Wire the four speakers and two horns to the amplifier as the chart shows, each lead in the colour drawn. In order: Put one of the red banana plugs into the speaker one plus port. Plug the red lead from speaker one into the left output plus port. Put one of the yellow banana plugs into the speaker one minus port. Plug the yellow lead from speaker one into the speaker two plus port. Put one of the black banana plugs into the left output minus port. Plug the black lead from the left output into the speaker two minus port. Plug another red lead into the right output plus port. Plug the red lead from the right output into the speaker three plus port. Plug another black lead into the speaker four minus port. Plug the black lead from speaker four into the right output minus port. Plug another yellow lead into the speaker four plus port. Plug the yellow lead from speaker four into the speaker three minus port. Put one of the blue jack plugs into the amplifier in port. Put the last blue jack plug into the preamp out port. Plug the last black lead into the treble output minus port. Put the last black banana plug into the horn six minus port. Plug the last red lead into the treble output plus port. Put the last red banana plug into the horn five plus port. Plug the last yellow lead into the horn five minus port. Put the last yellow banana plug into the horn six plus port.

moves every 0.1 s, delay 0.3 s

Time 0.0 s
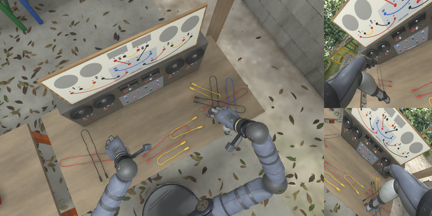C574 R561720297499600500437500578096t515488623i521606624m504606625r487607622l472604602e617725235 L455728271500600500563500422096t515512623i521394624m504394625r487393622l472396602e436713186

hold
Lm500502500
Li498500500m500519499r500511501l500502501
Li496500500m500544485r500542494l502524507
Li495500500m501555462r502564467l506554496
Lm502542456r503552448l507561468
Li498500500m502518468r502523455l504538454
Lr501503476l502512463
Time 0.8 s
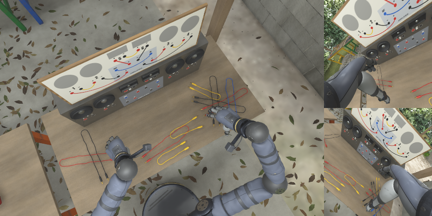C574 R561720297499600500437500578096t515488623i521606624m504606625r487607622l472604602e617725235 L455728271500600500563500422081t515512623i517394624m504438610r488436614l474422609e436713186

Lm501501494l500500483
Lm500500496r500500497
Rm500498500 Lr500500498
Ri498500500m500481499r500489501l500498501 Lm500500498
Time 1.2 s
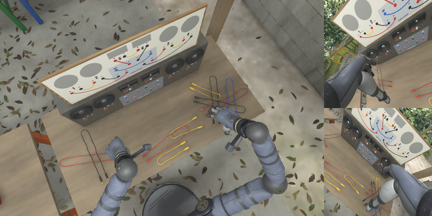C574 R561720297500600500437500578096t515488623i521606624m504606625r487607622l472604602e617725235 L455728271500600500563500422072t515512623i516395624m506456577r490460568l478461561e436713186

Ri496500500m500456485r500458494l502476507
Ri495500500m502444462r502436467l506446496
Rm502458456r503448447l507439468
Ri498500500m502482468r502476456l504462454
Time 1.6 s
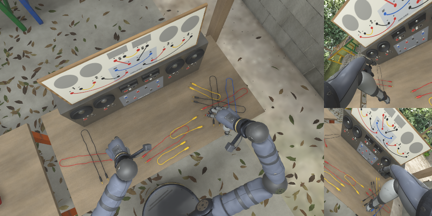C574 R561720297500600500437500578092t515488623i519606624m504585623r487591622l472598605e617725235 L455728271500600500563500422072t515512623i516395624m506456574r490460567l478461560e436713186

Rl502488463
Rm500499494l500500483
Rm500500496r500501495l501500494
R500498500r500501496 L500498500
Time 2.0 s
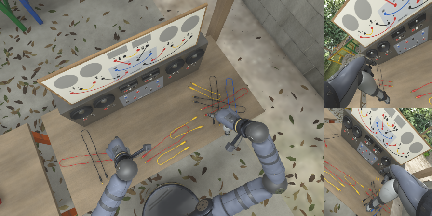C574 R561720297499600500437500578072t515488623i516605624m506544579r490539571l478539565e617725235 L455728271500600500563500422072t515512623i516395624m506456574r490460566l478461560e436713186

R500494500m500500498e500494500 L500494500e500494500
R500488499e500488500 L500488499e499488500
R500482499e500483500 L500482499e499482500
R500478499e499479500 L500478499e501479500
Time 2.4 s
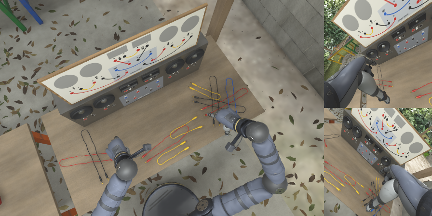C574 R561718297500600500437500578072t515488623i516605624m506544575r490540567l479539560e616723235 L455726271500600500563500422072t515512623i516395624m506456574r490460566l478461560e437712186

R500473500e498474499 L500474500e504477500
R500476500e498476499 L499476500e502478500
R499479500e500479500 L500479500e500480500
R499481500e501481501 L500480500e499480500
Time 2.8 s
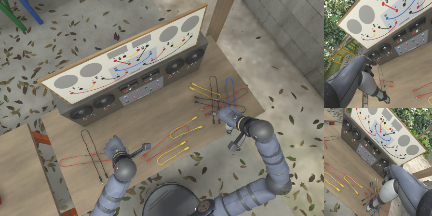C574 R561708297499600500437499578072t515488623i516605624m506544574r490540567l479539559e616714235 L455716271500600500563500422072t515512623i516395624m506456574r490460566l478461560e437703186

R500478500e500478500 L500478500e500479500
R500479500e500479500 L500479500e499479500
R500478499e500478500 L500478499e500478500
R500478499e500479500 L500478499e500478500
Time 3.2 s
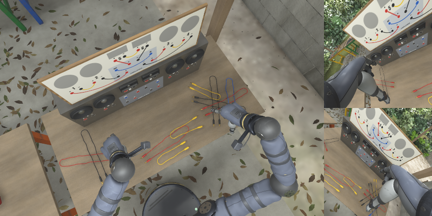C574 R561700297499600500437500578072t515488623i516605624m506544574r490540567l479539559e616705235 L455708271500600500563500422072t515512623i516395624m506456574r490460566l478461560e438694186

R500478500e500479500 L500478500e500478500
R500480500e501479500 L500480500e499479500
R500479500e500479500 L500480500e499479500
R500479500e500479500 L499479500e500479500
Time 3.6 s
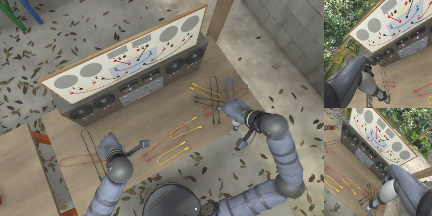C574 R561691297499600500437499578072t515488623i516605624m506544574r490540567l479539559e616695235 L455699271500600500563500422072t515512623i516395624m506456574r490460566l478461560e438684186

R500479500e500479500 L499478500e500479500
R499478499e500479500 L500478499e500478500
R499480499e501480501 L500480499e499479500
R500485500e503484501 L500485500e496481499
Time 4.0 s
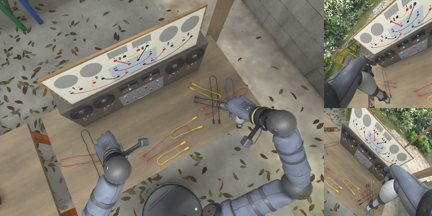C574 R561680297500600500437500578072t515488623i516605624m506544574r490540567l479539559e616686235 L455688271500600500563500422072t515512623i516395624m506456574r490460566l478461560e437675186

R500490500e503490501 L500491500e496487500
hold
R500499500
hold
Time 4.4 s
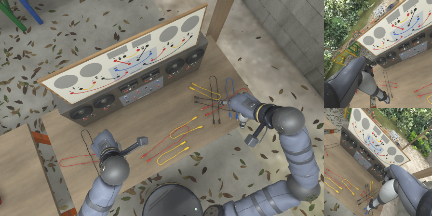C574 R561675297499600500437500578072t515488623i516605624m506544574r490540567l479539559e617679235 L455683271500600500563500422072t515512623i516395624m506456574r490460566l478461560e436667186

hold
hold
hold
B500500495
B501500487
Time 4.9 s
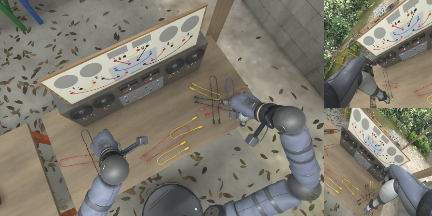C574 R561675297499600500437500578072t515488623i516605624m506544574r490540567l479539559e617679236 L455683271500600500563500422072t515512623i516395624m506456574r490460566l478461560e436667186

L500499500 B502500477
R502500500 B503500468
L502500501 B503500460
B503500453
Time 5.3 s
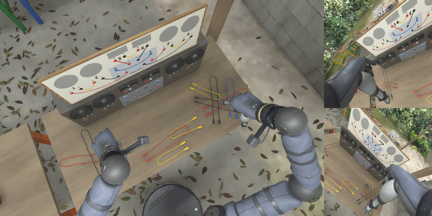C574 R565675296500600500440500580072t515488623i516605624m506544574r490540567l479539559e619679232 L459683274500600500560500420072t515512623i516395624m506456574r490460566l478461560e437667189

B504500446
R501499498 L501499499 B505500439
B505500433
B505500429
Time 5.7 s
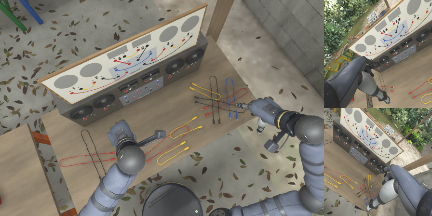C574 R585675290500600500451500587072t515488623i516605624m506544574r490540567l479539559e629679219 L476683282500600500549500413072t515512623i516395624m506456574r490460566l478461560e443667202

B506500425
R501500499 L501499499 B507500421
B507500418
B506500417
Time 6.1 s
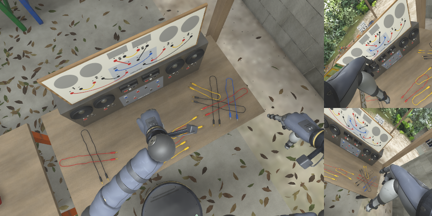C574 R608675277500600500468500595072t515488623i516605624m506544574r490540567l479539559e640679197 L500683290500600500532500405072t515512623i516395624m506456574r490460566l478461560e455667219

B506499417
B506499418
B506499419
B506500422
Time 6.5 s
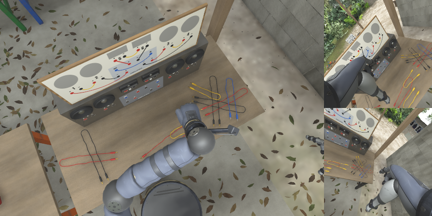C574 R638675251500600500495500600072t515488623i516605624m506544574r490540567l479539559e647679169 L538683293500600500505500400072t515512623i516395624m506456574r490460566l478461560e472667235

B506500425
B506500430
B506500435
B505500441
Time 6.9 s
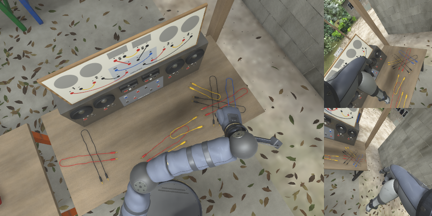C574 R655675226500600501516499599072t515488623i516605624m506544574r490540567l479539559e646679141 L566683288500600500484500401072t515512623i516395624m506456574r490460566l478461560e492667246

B504500448
R499499501 B503500456
L498500500 B503500464
L498500501 B502500471
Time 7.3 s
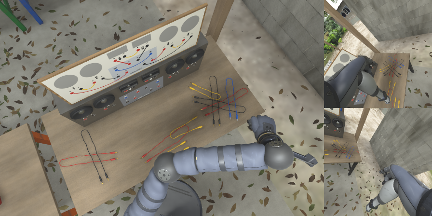C574 R667675199500600501536500593072t515488623i516605624m506544574r490540567l479539559e641679120 L592683278500600500464500407072t515512623i516395624m506456574r490460566l478461560e509667252

L498500502 B502500480
B501500489
R499500502 B503500497
L498500501 B511500500
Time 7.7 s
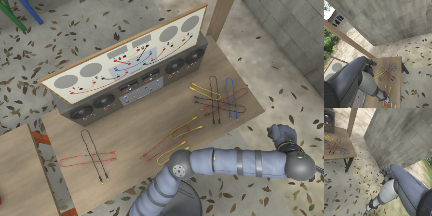C574 R670675187500600501544499590072t515488623i516605624m506544574r490540567l479539559e638679110 L602683272500600500456500410072t515512623i516395624m506456574r490460566l478461560e518667253

L499500502 B524500501
B538500500
B549500500
B557500500
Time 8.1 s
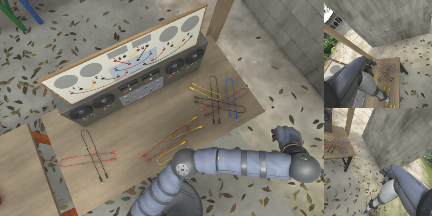C574 R672674189500600501545499589072t515488623i516605624m506544574r490540567l479539559e640679114 L604682274500600500455501411072t515512623i516395624m506456574r490460566l478461560e520667258

B561500500
B562500499
B560500499
B554500499
